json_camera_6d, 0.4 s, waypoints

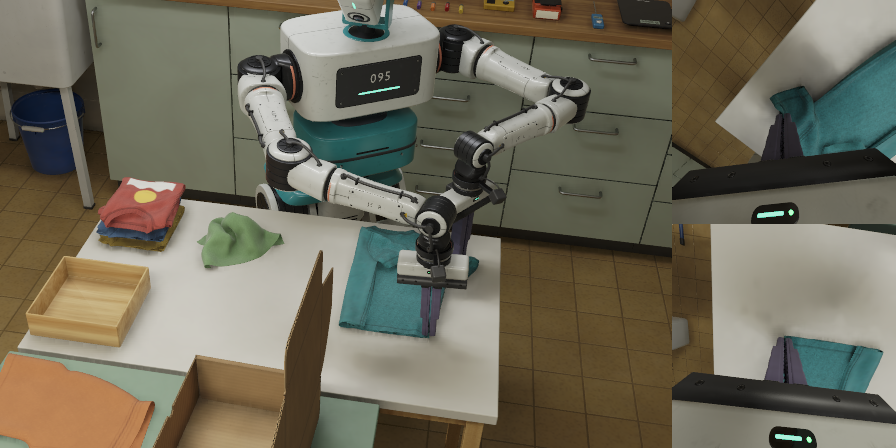R 182 202 1711, 1 83 56, -99 -8 14, 3. L 264 60 1895, -3 80 59, -73 39 -56, 3. Base. Camera 1184, 3 -81 -59
{"right": {"position": [0.182, 0.202, 1.711], "rotation": [-0.159, 0.552, -0.818, -0.987, -0.081, 0.137], "gripper": 0.003}, "left": {"position": [0.264, 0.060, 1.895], "rotation": [0.682, 0.450, -0.576, -0.730, 0.386, -0.563], "gripper": 0.003}, "base": [0.000, 0.000, 0.000]}

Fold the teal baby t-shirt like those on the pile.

{"right": {"position": [0.177, 0.195, 1.706], "rotation": [-0.162, 0.552, -0.818, -0.982, -0.008, 0.190], "gripper": 0.006}, "left": {"position": [0.255, 0.043, 1.885], "rotation": [0.491, 0.529, -0.692, -0.871, 0.274, -0.409], "gripper": 0.005}, "base": [0.000, 0.000, 0.000]}
